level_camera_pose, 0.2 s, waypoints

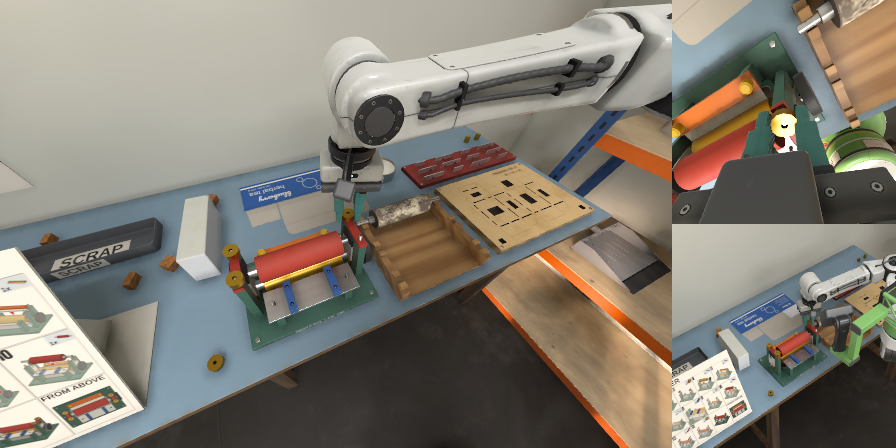R 23 317 297, 0 100 0, 100 0 4, 24. Base. Head -25 50. Camera 478, 0 76 64, 100 0 0
R506579324500600500600500504024 B500500500 E500500

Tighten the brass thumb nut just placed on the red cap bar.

R506579324500600500590500456000
